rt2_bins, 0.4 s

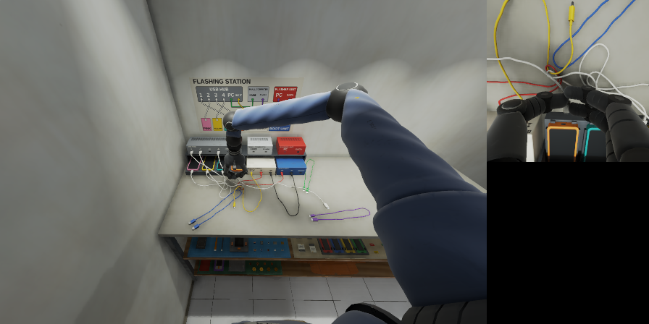R 816 -71 72, 1 1 -100, 17 99 1, 0, tips 0 -11 159, 15 3 159, -15 12 160. Base. Camera 143 -17 758, 75 -11 -65, -15 -99 0

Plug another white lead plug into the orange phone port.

0 147 122 110 128 128 118 255 128 128 128 128 128 128 128 128 128 128 128 128
